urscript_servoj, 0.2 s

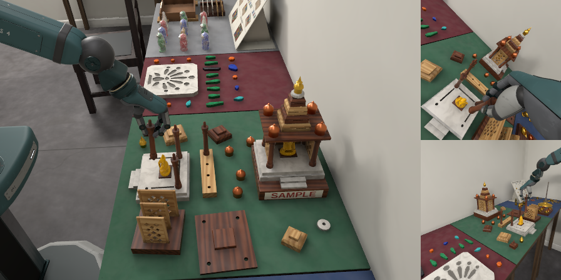R joints -3 4 114 35 0, 529 37 217, -16 0 -99, 99 4 -16, 8, tips 15 35 125, 24 57 126, 7 60 126. Torso joints 574. Base. Camera 685 -630 766, -1 75 -66, 100 -2 -4
servoj([-0.0469, 0.0709, 1.9848, 0.6057, 0.0054])
rq_move(233)
set_thumb([0.015, 0.035, 0.125])
set_index([0.024, 0.057, 0.126])
set_middle([0.007, 0.060, 0.126])
set_torso([0.574])
set_base([0.000, 0.000, 0.0000])

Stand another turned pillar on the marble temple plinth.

servoj([-0.0034, 0.0211, 2.0926, 0.5597, 0.0074])
rq_move(255)
set_thumb([0.016, 0.040, 0.123])
set_index([0.023, 0.054, 0.125])
set_middle([0.007, 0.059, 0.125])
set_base([0.000, 0.000, 0.0003])
